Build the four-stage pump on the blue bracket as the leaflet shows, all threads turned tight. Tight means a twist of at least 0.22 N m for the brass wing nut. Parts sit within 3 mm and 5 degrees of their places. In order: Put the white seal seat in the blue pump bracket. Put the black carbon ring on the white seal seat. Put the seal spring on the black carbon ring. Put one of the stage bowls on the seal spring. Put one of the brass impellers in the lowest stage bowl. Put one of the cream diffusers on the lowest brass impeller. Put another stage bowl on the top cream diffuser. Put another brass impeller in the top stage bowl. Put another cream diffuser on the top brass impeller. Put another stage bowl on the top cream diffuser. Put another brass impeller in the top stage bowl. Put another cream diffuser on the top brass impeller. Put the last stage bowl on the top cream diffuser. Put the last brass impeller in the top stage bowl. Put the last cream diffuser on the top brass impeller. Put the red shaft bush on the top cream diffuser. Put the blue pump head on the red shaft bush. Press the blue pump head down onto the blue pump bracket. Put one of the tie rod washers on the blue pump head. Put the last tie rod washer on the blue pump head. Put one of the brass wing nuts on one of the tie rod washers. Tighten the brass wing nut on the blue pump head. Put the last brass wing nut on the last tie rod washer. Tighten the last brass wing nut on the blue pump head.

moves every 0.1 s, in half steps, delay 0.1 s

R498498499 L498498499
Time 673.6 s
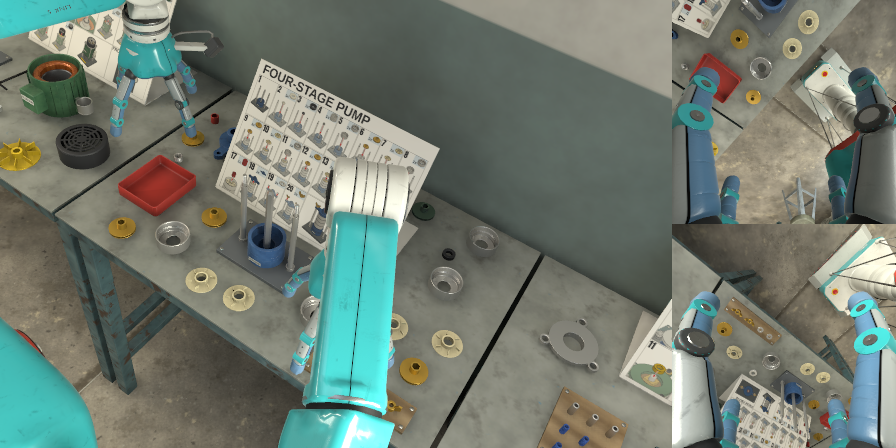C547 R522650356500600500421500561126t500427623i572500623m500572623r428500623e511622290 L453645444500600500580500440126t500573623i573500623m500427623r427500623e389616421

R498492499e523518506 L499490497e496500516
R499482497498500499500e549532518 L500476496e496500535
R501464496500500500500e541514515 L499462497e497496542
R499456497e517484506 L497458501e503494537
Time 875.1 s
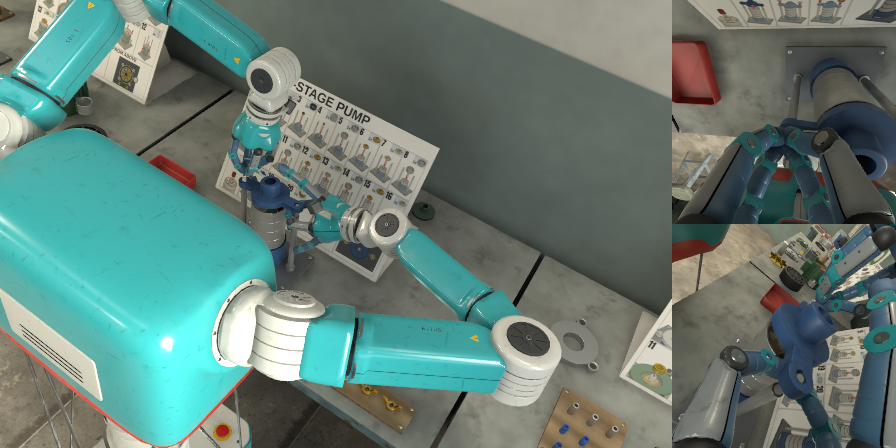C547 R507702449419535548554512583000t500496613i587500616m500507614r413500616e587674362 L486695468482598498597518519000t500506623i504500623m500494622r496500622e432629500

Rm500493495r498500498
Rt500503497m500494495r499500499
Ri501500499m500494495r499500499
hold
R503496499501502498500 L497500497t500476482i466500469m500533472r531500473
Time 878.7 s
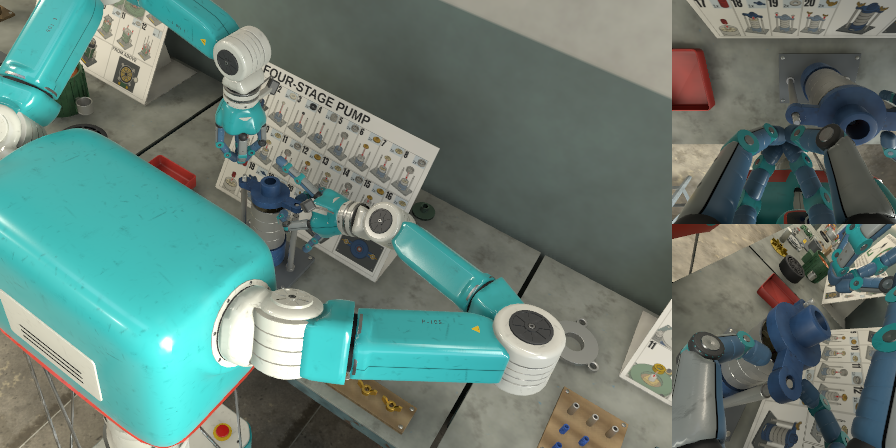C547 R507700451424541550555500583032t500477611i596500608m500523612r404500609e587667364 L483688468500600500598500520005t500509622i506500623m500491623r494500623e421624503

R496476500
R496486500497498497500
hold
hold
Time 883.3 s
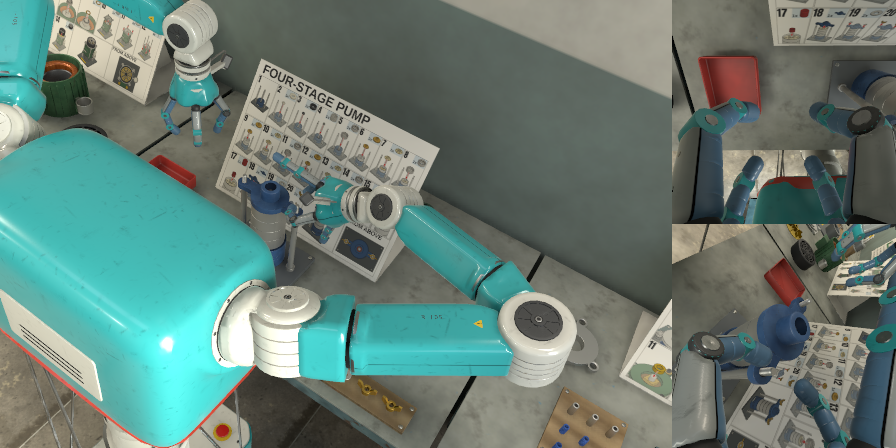C547 R512693447433555550552486585030t500478611i595500610m500522611r405500610e585656359 L458690488501600500598499520060t500537623i536500624m500463623r463500623e390628511

R545504463491490471500i501500499 L449504539
R546508462493492472500r497500497 L467502526
R545510463493490472500 L473500522m500501500
R543514465491490473500 L473500522
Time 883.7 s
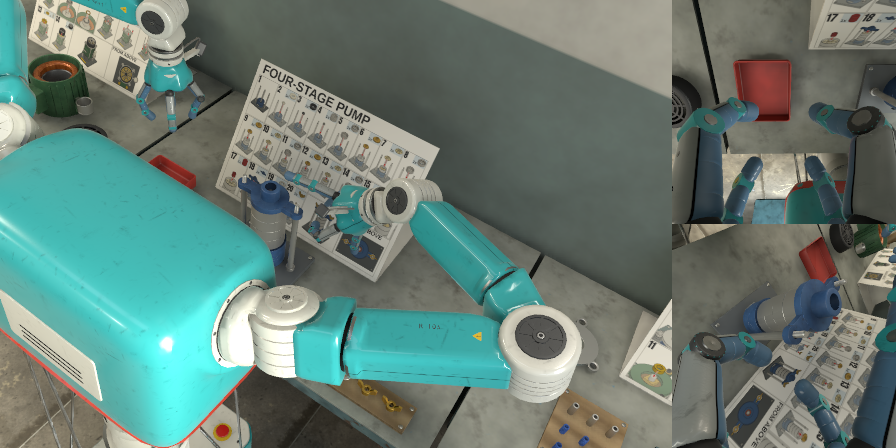C547 R522694439443571542542481589030t500478611i596500608m500522611r406500610e583652351 L446691498501600500598499520060t500536623i537500624m500463623r464500623e375632511

R542518466491490473500r498500498e490484481 L473502522
R540524466489488472500e494490487 L473502520
R535532468489488472500e498498495 L474502518
R531540473488488474500 L476502519
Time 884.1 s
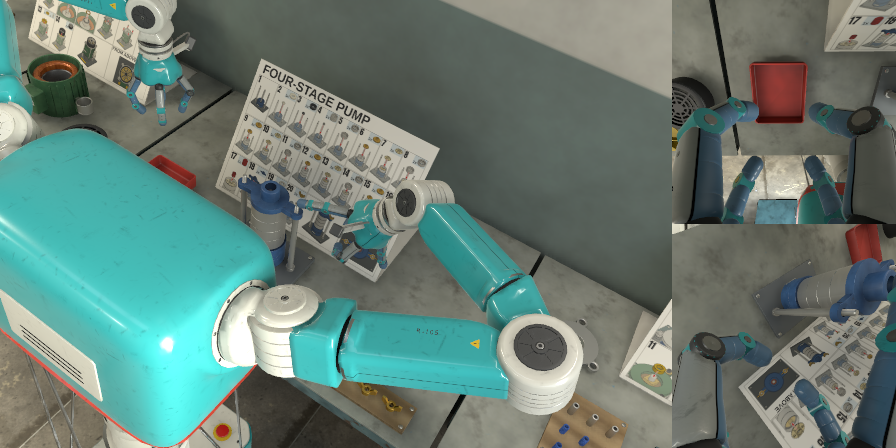C547 R531699431456584533531480593030t500478611i596500608m500522611r406500610e581650347 L441692502501600500598500520059t500536623i537500624m500463623r464500623e369635510

R525544477488488474500 L476502519
R523548479488488474500 L476500519
R523548479488488474500 L477502517
R523548479487486476500 L480502514
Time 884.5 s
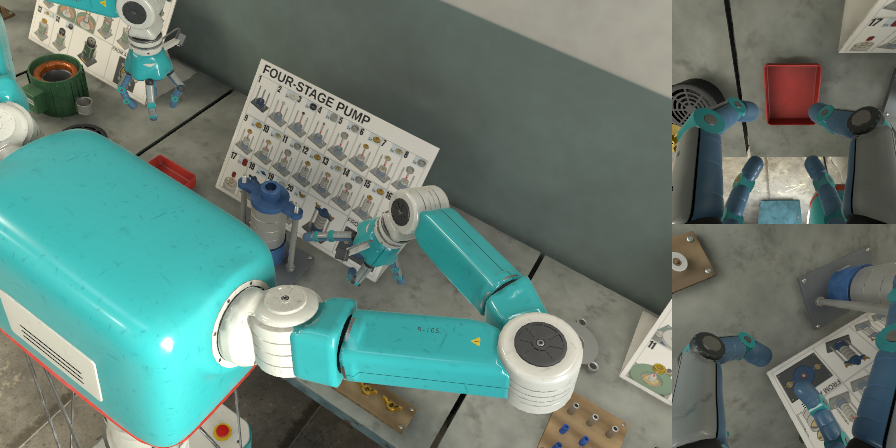C547 R538709426470593522519483597030t500478611i596500608m500522611r406500611e582651348 L435693507501600500598500520059t500536623i537500624m500463623r464500623e363637508

R520548480487486476500 L486504510
R520550480487488476500 L488506509
R520552482486488476500 L491508507
R516550487485486477500 L489506507
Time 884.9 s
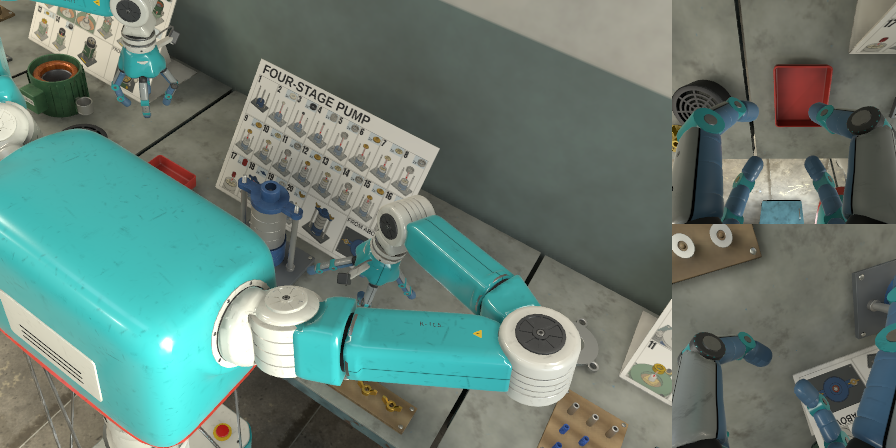C547 R543720421486598511507490599030t500478611i596500608m500522611r406500611e584654353 L432694509500600500598500520059t500536623i537500624m500463623r464500623e360638507

R510548491486488480500 L488506509
R505534493490492486500 L492504505
R501514496
L498498499
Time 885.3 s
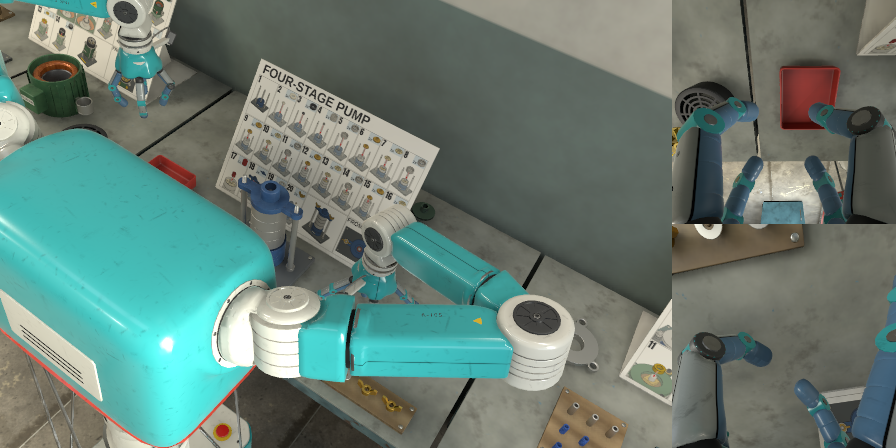C547 R546730419500600500497500600030t500478611i596500608m500522611r406500611e586659361 L430696511501600500598499520059t500536623i537500624m500463623r464500623e358639507

hold
hold
B496500500
B484500500
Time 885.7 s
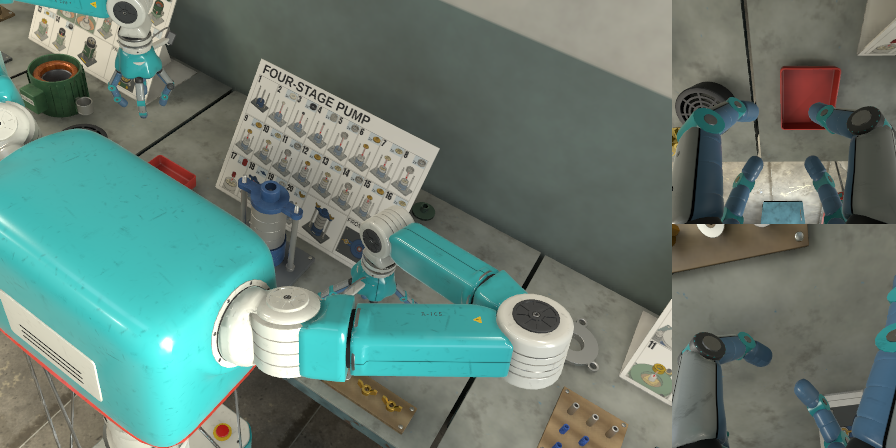C547 R546731419500600500497500600030t500478611i596500608m500522611r406500611e585659360 L430696511500600500598500520059t500536623i537500624m500463623r464500623e357639506

B469500501
B457500502
B451499503
B453499503
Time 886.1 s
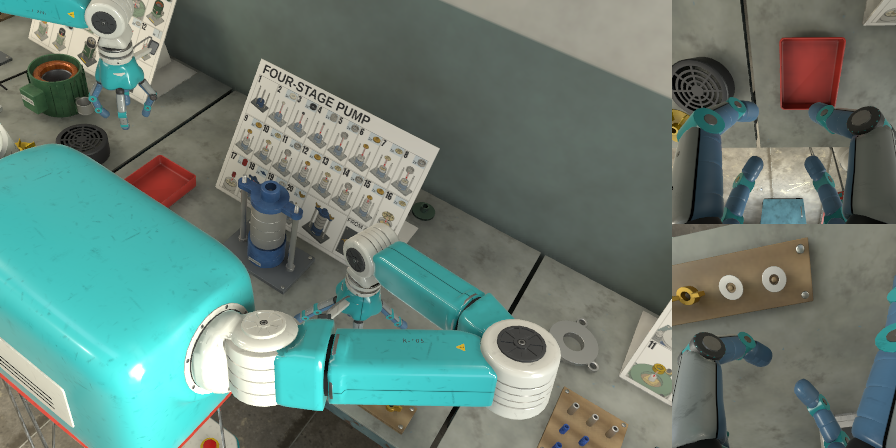C547 R538730406500600500498500600030t500478611i596500608m500522611r406500611e579659351 L422696499501600500598499520059t500536623i537500624m500463623r464500623e351639497

B461499503
B475500502
hold
hold
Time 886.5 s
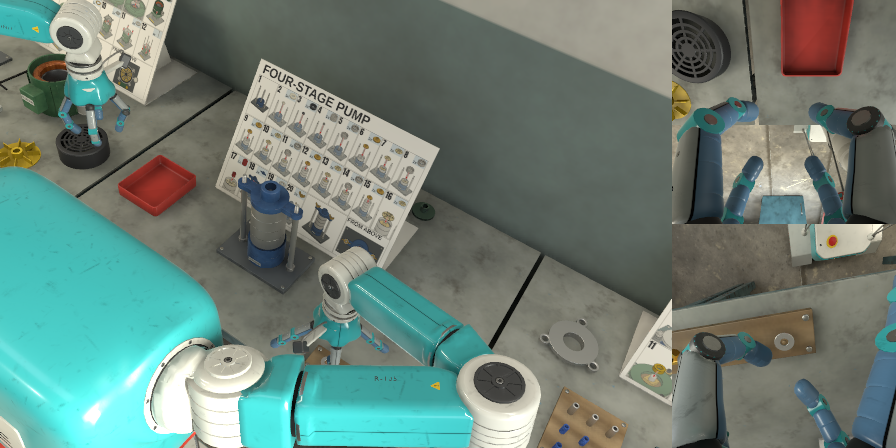C547 R530730395500600500497500600030t500478611i596500608m500522611r406500611e570659338 L414696487501600500598499520059t500536623i537500624m500463623r464500623e342639484

hold
hold
hold
hold
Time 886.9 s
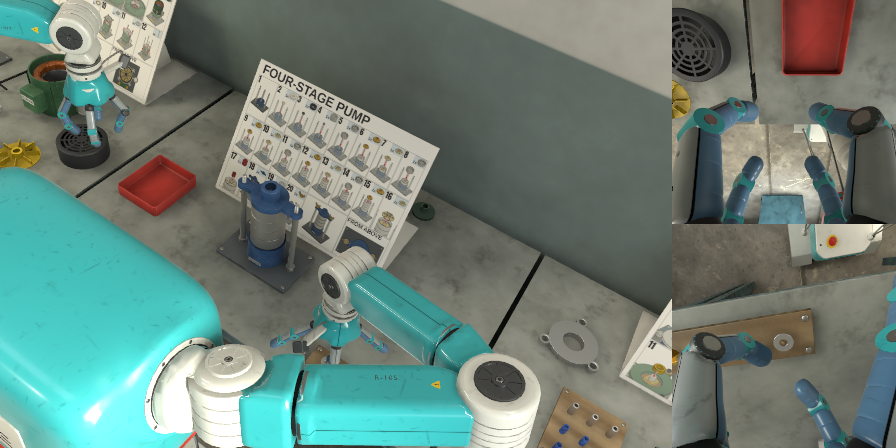C547 R530730396500600500497500600030t500478611i596500608m500522611r406500611e570659338 L413696487501600500598499521059t500536623i537500624m500463623r464500623e341639483

hold
hold
hold
hold
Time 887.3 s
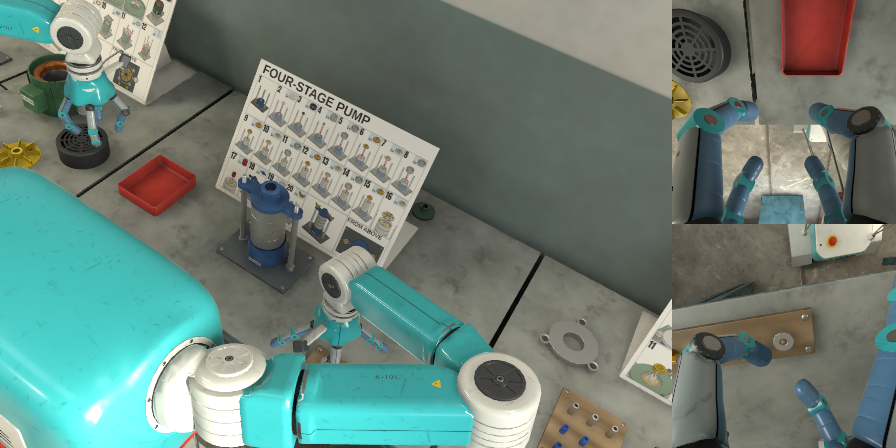C547 R530730396500600500497500600030t500478611i596500608m500522611r406500611e570659338 L413696488501600500598500521059t500536623i537500624m500463623r464500623e341639483

R499520497 B500500500
R498542495
R498546495
R499538497
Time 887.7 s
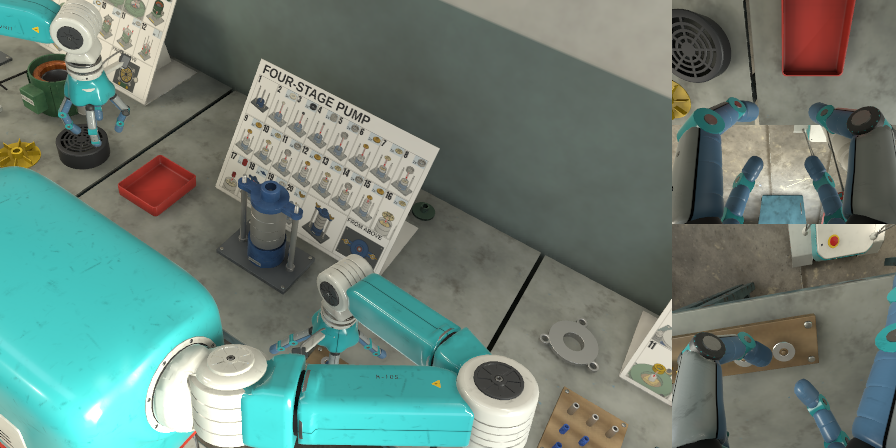C547 R530736395500600500497500600030t500478611i596500608m500522611r406500611e570662339 L414696488501600500598500521059t500536623i537500624m500463623r464500623e341639483

R500526500
R501516498
R499506497
R498502499
